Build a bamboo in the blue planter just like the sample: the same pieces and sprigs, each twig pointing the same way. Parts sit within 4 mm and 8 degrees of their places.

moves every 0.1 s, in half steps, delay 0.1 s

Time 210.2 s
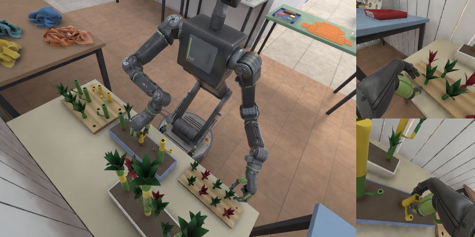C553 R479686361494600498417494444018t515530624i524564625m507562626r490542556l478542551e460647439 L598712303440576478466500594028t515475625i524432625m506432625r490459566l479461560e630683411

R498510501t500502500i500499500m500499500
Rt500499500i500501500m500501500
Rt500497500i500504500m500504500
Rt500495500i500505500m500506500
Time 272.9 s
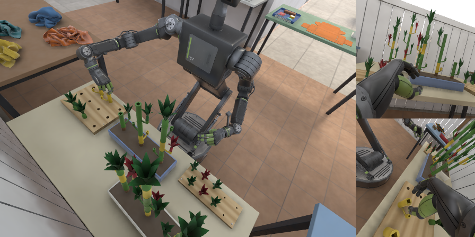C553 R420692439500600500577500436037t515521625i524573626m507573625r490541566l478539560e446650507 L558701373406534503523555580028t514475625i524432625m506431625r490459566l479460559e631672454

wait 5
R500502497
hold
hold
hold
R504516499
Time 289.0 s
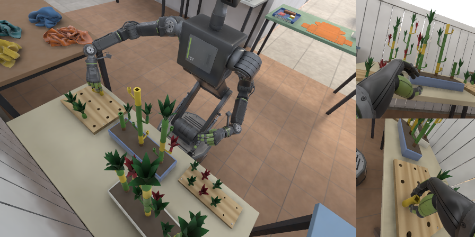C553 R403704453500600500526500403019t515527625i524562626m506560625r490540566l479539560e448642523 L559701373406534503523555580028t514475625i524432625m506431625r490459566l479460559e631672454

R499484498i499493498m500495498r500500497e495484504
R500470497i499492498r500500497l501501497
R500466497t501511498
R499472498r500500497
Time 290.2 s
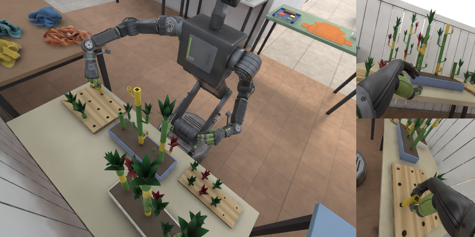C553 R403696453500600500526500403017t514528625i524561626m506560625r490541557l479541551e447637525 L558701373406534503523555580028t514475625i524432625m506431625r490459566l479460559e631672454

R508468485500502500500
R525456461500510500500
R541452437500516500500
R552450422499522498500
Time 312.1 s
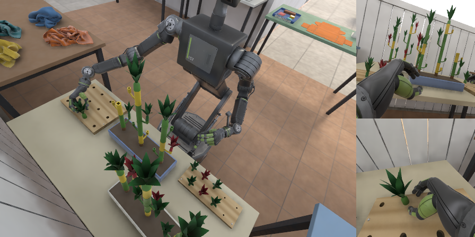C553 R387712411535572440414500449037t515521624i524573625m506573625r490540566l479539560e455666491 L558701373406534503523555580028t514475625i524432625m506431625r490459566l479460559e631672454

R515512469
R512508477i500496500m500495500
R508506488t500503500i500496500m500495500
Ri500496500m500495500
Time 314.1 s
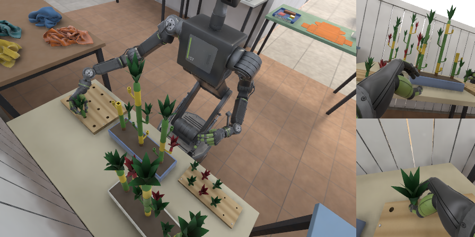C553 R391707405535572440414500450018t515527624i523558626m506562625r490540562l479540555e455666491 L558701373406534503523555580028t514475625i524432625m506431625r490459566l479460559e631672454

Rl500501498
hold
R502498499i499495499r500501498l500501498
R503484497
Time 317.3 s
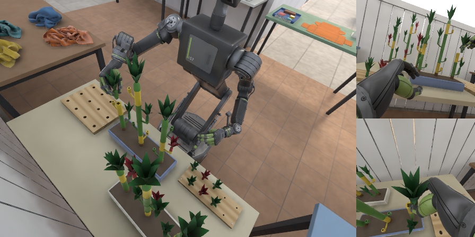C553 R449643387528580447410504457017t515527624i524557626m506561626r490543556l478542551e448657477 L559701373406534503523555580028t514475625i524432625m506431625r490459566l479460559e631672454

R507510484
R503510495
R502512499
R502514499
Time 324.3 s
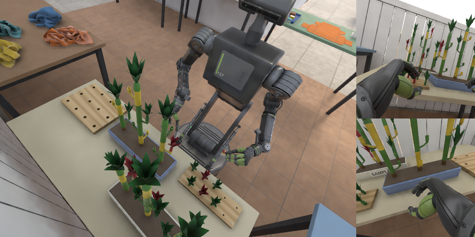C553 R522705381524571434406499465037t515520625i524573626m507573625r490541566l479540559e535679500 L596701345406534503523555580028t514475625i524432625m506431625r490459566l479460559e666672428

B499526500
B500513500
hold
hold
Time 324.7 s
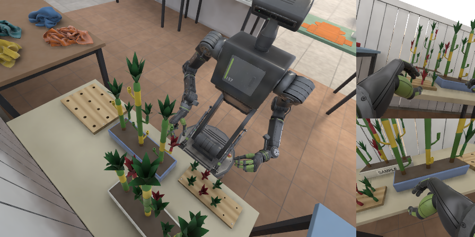C553 R530705375524571434406499465037t515520625i524573626m507573625r490541566l479540559e545679493 L604701339406534503523555580028t514475625i524432625m506431625r490459566l479460559e676672420

hold
L500502497
hold
hold
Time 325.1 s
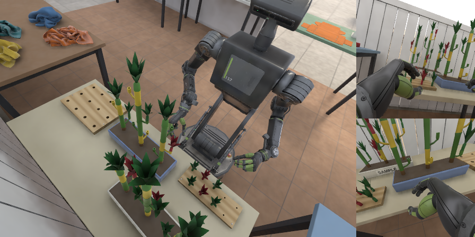C553 R529705376524571434406500465037t515520624i524573626m507573625r490541566l479540559e545679493 L604701339406534503523555580028t514475625i524432625m506431625r490459566l479460559e676672420

R500500497t500502500i500497500m500498500
R504492489t500503499i499497499
R511486475t500508499i499495499m500496499r500500498l500500499
R524500448504500502500t500502500i500498500m500499500r500499500l500499500
R538520421507500502500t500504499i500497499m500498499r500500499
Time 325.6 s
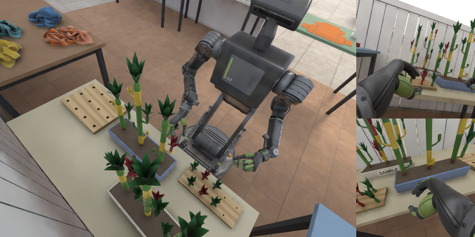C553 R531703373524571434406500465031t515524624i523569625m506571625r490541566l479540559e545681490 L604701339406534503523555580028t514475625i524432625m506431625r490459566l479460559e676672420

R545530407508500501500t500499500i501500500m500499500r500500501l500500501e539540397
R545532407508500501500t500504499i500498499m500497499r500500499l500500499e519530398
R540530417507500502500t500499500i500501500m500500501r500500501l500501500e491518408
R529526431505500503500t500504500i499498500m500498500r500500499l500500499e474508425
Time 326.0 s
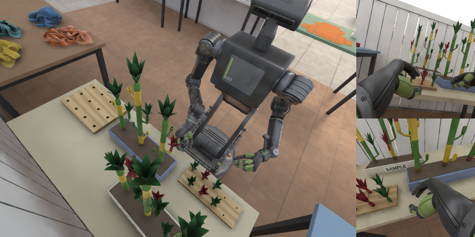C553 R540708355523575438406501465027t515526623i524567625m506569625r490540565l479539559e552689469 L604701339406534503523555580028t514475625i524432625m506431625r490459566l479460559e676672420

R517518452t501507499i499497500m500497499r500500497l501500497e469500448
R511512470t501509498i499496499m500496498l501500497e472498466
R504508486t500496501i501503501m500501501r500500502l500500502e481498484
R500504497t499492502i501504501r500500502l500500502
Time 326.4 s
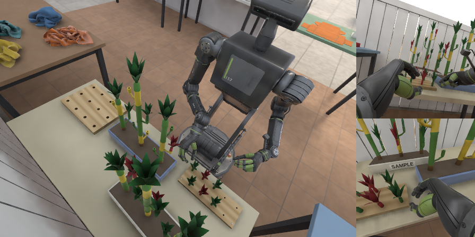C553 R544712343522577440406500466017t516533623i523564624m506565624r490540563l479539557e546690456 L604701339406534503523555580028t514475625i524432625m506431625r490459566l479460559e676672420

hold
Rr500500501l500500501
Rm500501500
hold
hold
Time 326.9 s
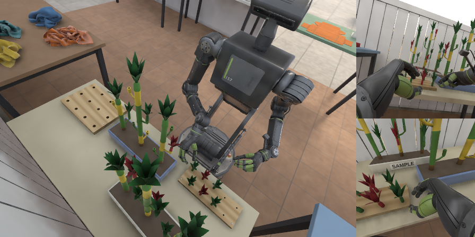C553 R545713343522577440406500466028t515525625i524568625m507568626r490540566l478539560e545690456 L604701339406534503523555580028t514475625i524432625m506431625r490459566l479460559e676672420

hold
R506508485
R511512470
R512512461
R512512461t500506500i500495500m500494500
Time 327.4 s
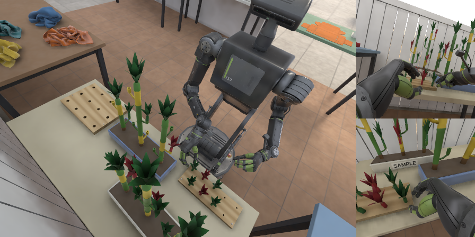C553 R546714339522577440406500466028t515525625i524568625m507569626r490540566l478539560e547690453 L604701339406534503523555580028t514475625i524432625m506431625r490459566l479460559e676672420

R513512468
R509510477t500506500i500495500m500494500
R502506487t500505500i500495500m500494500
Rt500505500i500495500m500494500
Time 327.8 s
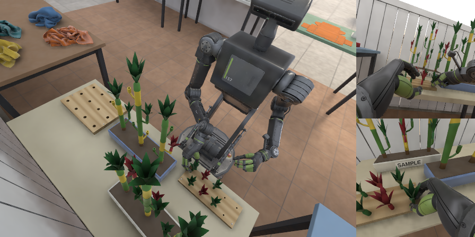C553 R548716333522577440406500466018t515531625i524563625m507563626r490540566l478539560e550690446 L604701339406534503523555580028t514475625i524432625m506431625r490459566l479460559e676672420

R500502500t500505500i500495500m500494500
Rt500505500i500494500m500494500
Rt500500499i500494500m500499500
Rt500500499i500494500
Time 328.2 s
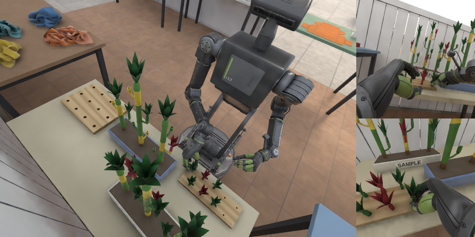C553 R548716332522577440406500466007t515534625i524557626m507557626r490540566l478539560e550690445 L604701339406534503523555580028t514475625i524432625m506431625r490459566l479460559e676672420

Rt500505498i499499499m499496498
Rt501511498i499499499m499494498r500500499l500500499
Rt501513497i499499498m499493497r500500497l501500497
R500500500i499497499
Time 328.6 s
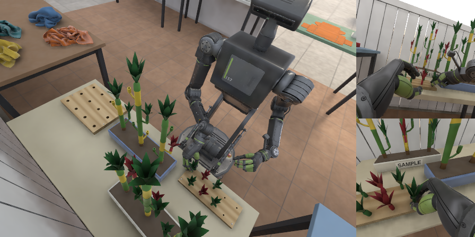C553 R548716332522577440406500466006t515535625i524555625m506557626r490540565l478539559e550690445 L604701339406534503523555580028t514475625i524432625m506431625r490459566l479460559e676672420

R500490500i499496499r500500497l501501497
R499476498m500493497r500500497l501501497e490498495
R497472500r500500497
R497476500r500500497l500500498
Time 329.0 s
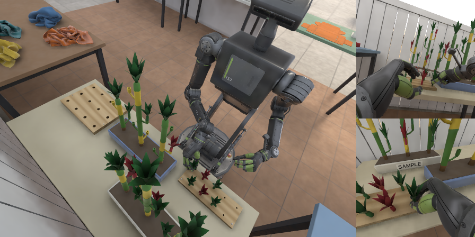C553 R548712332522577440406500466005t515536625i523554625m506557626r490540561l479540555e549690445 L604701339406534503523555580028t514475625i524432625m506431625r490459566l479460559e676672420

R499486498t500511497r500500497l500500498
hold
Rr500501498l500501498
hold
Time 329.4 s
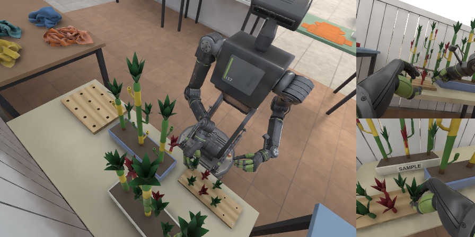C553 R548710332522577440406500466005t515536625i523554625m507557626r491540559l479540553e549689444 L604701339406534503523555580028t514475625i524432625m506431625r490459566l479460559e676672420

hold
R491494518r499501499l500501499
R483482538
R468468561500506500500e458498546
R451454575501512502500r500501499e450494553
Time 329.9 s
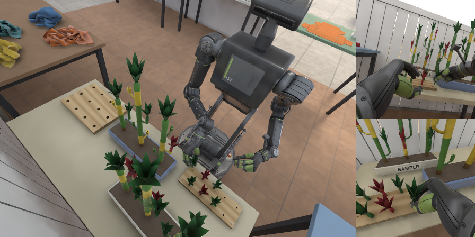C553 R547707336522577440406500466005t515536625i523554625m507557626r490541557l478542551e547690448 L604701339406534503523555580028t514475625i524432625m506431625r490459566l479460559e676672420

R433444572501516504500e471494546
R421440559502520506500t499513496r500502499e480494530
R409436540502522506500i499496498m499492497e471492506
R400434524502522506500e463490484
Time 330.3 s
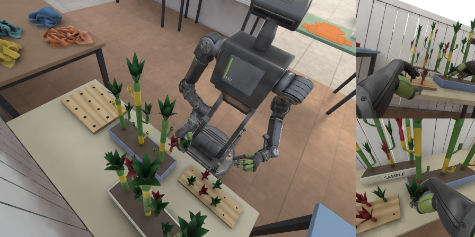C553 R535697350514577438403498475005t515536625i523554625m507557626r490542556l478542551e539688457 L604701339406534503523555580028t514475625i524432625m506431625r490459566l479460559e676672420

R397436511502522506500e460490471
R400440506502522506500e459488461
R412446504501518504500e460486465
R429460502501514504500
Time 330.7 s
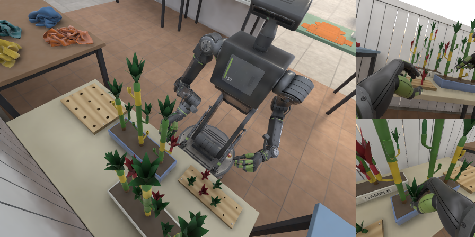C553 R513683355501578438401494491005t515536625i523554625m506557626r490543556l478542551e531686452 L604701339406534503523555580028t514475625i524432625m506431625r490459566l479460559e676672420

R453488503
R476512502
R490516501500502500500
hold
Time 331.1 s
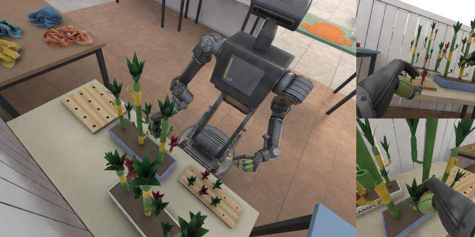C553 R499677356494579439400492499005t515536625i523554625m506557626r490543556l478542551e526684450 L604701339406534503523555580028t514475625i524432625m506431625r490459566l479460559e676672420

hold
hold
hold
hold
R499504483502500499500
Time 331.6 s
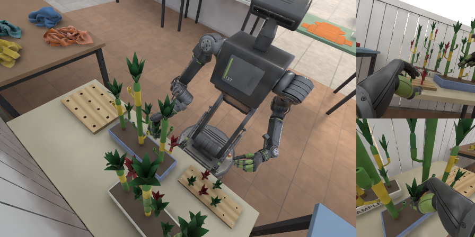C553 R499678356493579439400492500005t515536625i523554625m506557626r490543556l478542551e527684450 L604701339406534503523555580028t514475625i524432625m506431625r490459566l479460559e676672420

R496506467
R494508458502500499500
R495508457502500496500
R496510464
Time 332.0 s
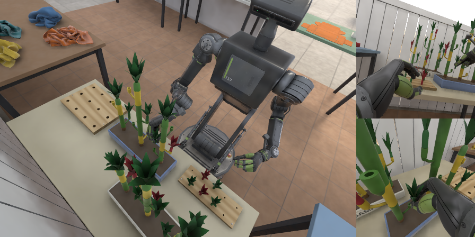C553 R498678350494579439400493500005t515536625i523554625m506557626r490543556l478542551e527684444 L604701339406534503523555580028t514475625i524432625m506431625r490459566l479460559e676672420

R496510477
hold
hold
R500502500
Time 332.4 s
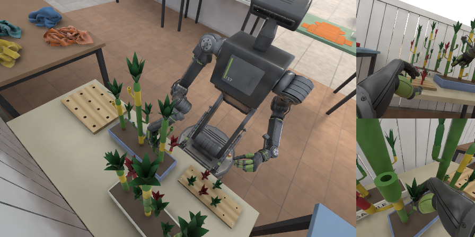C553 R498680345495580440400494500005t515536625i523554625m506557626r490543556l478542551e527683440 L604701339406534503523555580028t514475625i524432625m506431625r490459566l479460559e676672420

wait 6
R500504500
R498506501
R498506501t499513495i500497499
R500506500
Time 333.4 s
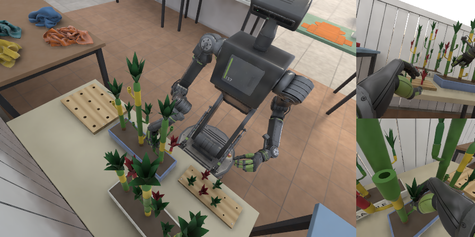C553 R498680345495580440400494500005t515536625i523554625m506557626r490543556l478542551e527683440 L604701339406534503523555580028t514475625i524432625m506431625r490459566l479460559e676672420

R500508500
R500508500t498510497i500499500m500493497
R500512500e494500508
R500518500
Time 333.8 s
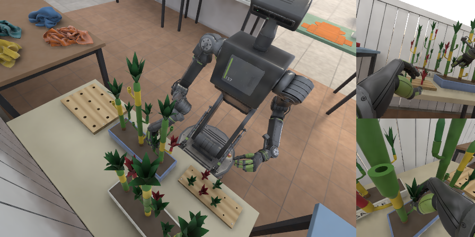C553 R498682345495580440400494500005t514536625i524554625m506557626r490543556l478542551e528684441 L604701339406534503523555580028t514475625i524432625m506431625r490459566l479460559e676672420

R500518500t499510497
R500518500t499508498m500495498
Rt500503499i500499500m500498499
Rt500499500i500501500m500501500
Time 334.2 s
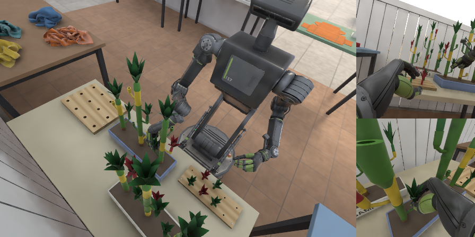C553 R498685345495580440400494500005t514535625i524554625m506557626r490543556l478542551e527684442 L604701339406534503523555580028t514475625i524432625m506431625r490459566l479460559e676672420

Rt500497500i500504500m500503500
Rt500495500i500506500m500505500
Rt500488499i500513500m500513499r500498504l500498504
Rt501492499m500510499r500499503l500499503
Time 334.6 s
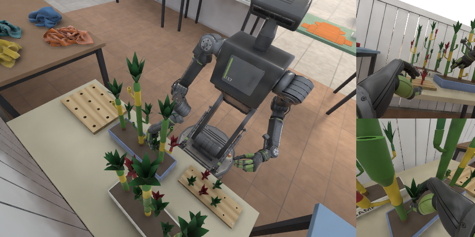C553 R498685345495580440400494500014t514531625i524559625m507561626r490543556l478542551e527684442 L604701339406534503523555580028t514475625i524432625m506431625r490459566l479460559e676672420

Rm500506499r500498507l501498506
Rt501500500r500500504
Rm500499500r500500504l500500503
Rr500500502l500500502
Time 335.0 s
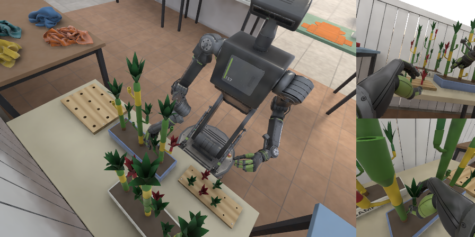C553 R498685345495580440400494500029t515525624i524568625m507569625r490541563l479539557e527684442 L604701339406534503523555580028t514475625i524432625m506431625r490459566l479460559e676672420

Rr500500502l500500502
R500502503
R500496518r500499501
R501490536r500499501
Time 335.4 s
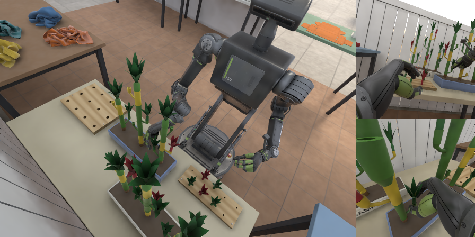C553 R498685345495580440400494500028t515525624i524568625m507569625r490541565l479539559e528684443 L604701339406534503523555580028t514475625i524432625m506431625r490459566l479460559e676672420

R504484554
R512484561
R543502542r500500501
R578526512e540514516
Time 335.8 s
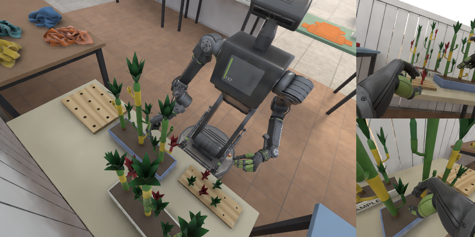C553 R500682357495579440400494500028t515525624i524568625m507568625r490540565l479539559e528685451 L604701339406534503523555580028t514475625i524432625m506431625r490459566l479460559e676672420

R599542484e554518496
R605550466500498500500e545512483
R606552461500494497500e530508480
R604554462498490494500e534508484
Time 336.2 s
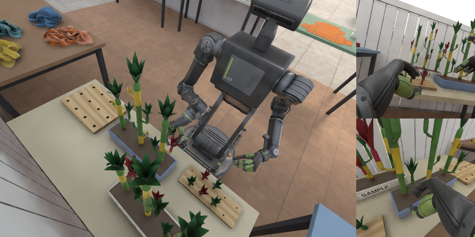C553 R522691353496580440400494499028t515525624i524568625m507568625r490540566l479539559e537688451 L604701339406534503523555580028t514475625i524432625m506431625r490459566l479460559e676672420

R602554463496488495500e544510487
R602552463496486495500e548508486
R600552460498486494500e547504481
R595552457498488494500e542502475
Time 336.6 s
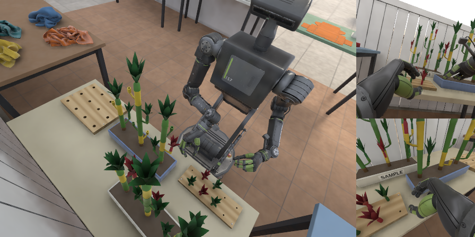C553 R545702345504578438401497490028t515525624i524568625m507568625r490540566l479539559e547690448 L604701339406534503523555580028t514475625i524432625m506431625r490459566l479460559e676672420

R572546449496490495500
R545536444497492497500
R524524454499494496500e496492459
R510516468e478492464
